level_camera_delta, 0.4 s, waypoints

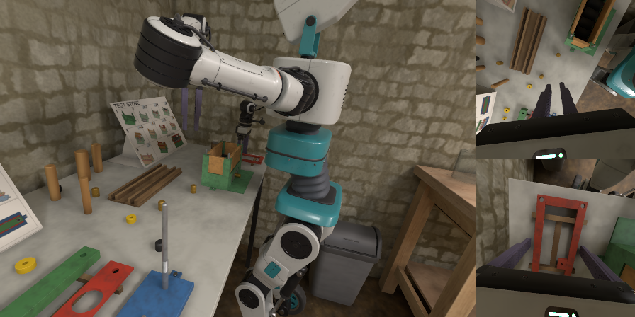R 62 410 1166, 0 100 0, -24 0 -97, 127. L -125 160 679, 0 100 0, 96 0 28, 22. Base. Camera 430, 4 34 94, 99 -10 0

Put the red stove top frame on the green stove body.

R500503500500499500460 L500500500500500500500 B500500500
